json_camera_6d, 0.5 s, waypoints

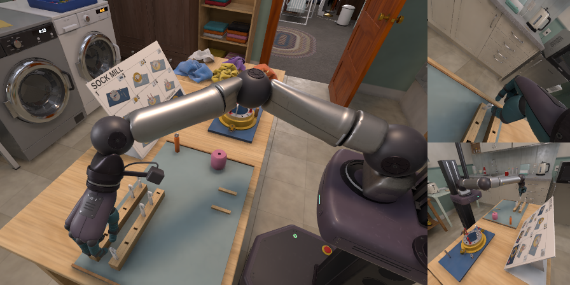R -225 215 491, -7 74 67, -32 62 -71, 5, tips 15 33 124, 15 61 125, 7 43 74, -10 40 66, -21 39 60. Base. Camera 624, 7 -74 -67
{"arm": {"position": [-0.225, 0.215, 0.491], "rotation": [0.944, 0.264, -0.197, -0.323, 0.623, -0.712], "gripper": 0.005, "thumb": [0.015, 0.033, 0.124], "index": [0.015, 0.061, 0.125], "middle": [0.007, 0.043, 0.074], "ring": [-0.010, 0.040, 0.066], "little": [-0.021, 0.039, 0.060]}, "base": [0.000, 0.000, 0.000]}

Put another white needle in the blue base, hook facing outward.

{"arm": {"position": [-0.227, 0.231, 0.505], "rotation": [0.943, 0.268, -0.196, -0.324, 0.619, -0.715], "gripper": 0.004, "thumb": [0.015, 0.033, 0.124], "index": [0.015, 0.061, 0.125], "middle": [0.006, 0.043, 0.073], "ring": [-0.010, 0.040, 0.066], "little": [-0.022, 0.040, 0.059]}, "base": [0.000, 0.000, 0.000]}
